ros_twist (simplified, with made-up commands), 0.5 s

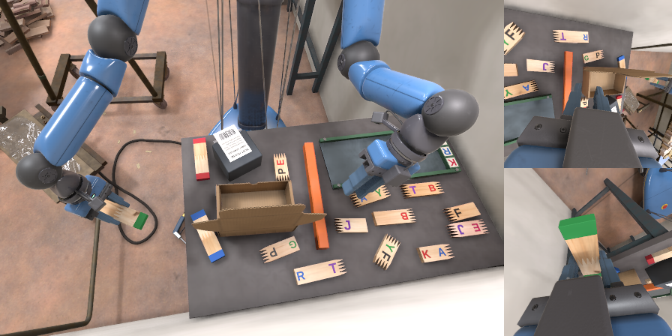R 662 -364 939, 11 36 -93, -95 30 0, 41. L 640 216 1120, 27 -39 -88, -2 -92 40, 26. Base. Camera 855 -21 1662, -43 2 -90, -3 100 3

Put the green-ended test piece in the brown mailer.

right_twist: {linear: {x: -0.020, y: 0.185, z: 0.043}, angular: {x: 0.01, y: -0.04, z: 0.20}}
right_gripper: {position: 0.031}
left_twist: {linear: {x: 0.013, y: -0.021, z: -0.019}, angular: {x: 0.23, y: -0.12, z: -0.55}}
left_gripper: {position: 0.026}
cmd_vel: {linear: {x: 0.000, y: 0.000}, angular: {z: 0.000}}
